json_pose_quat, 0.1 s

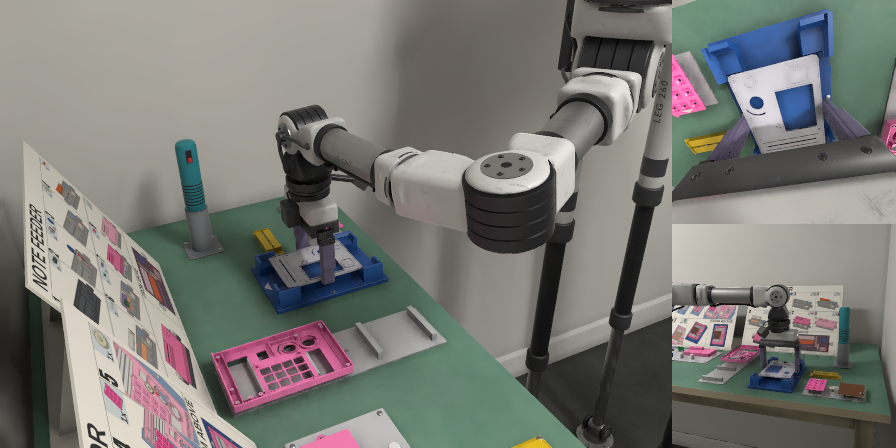R 623 -222 34, 0 0 -100, 12 99 0, 99. Base. Camera 1020 557 581, -43 -76 -48, -86 51 -5
{"arm": {"position": [0.623, -0.222, 0.034], "rotation": [0.000, -0.058, -0.998, -0.001], "gripper": 0.099}, "base": [0.000, 0.000, 0.000]}

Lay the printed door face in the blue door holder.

{"arm": {"position": [0.624, -0.222, 0.031], "rotation": [0.001, -0.058, -0.998, -0.001], "gripper": 0.090}}
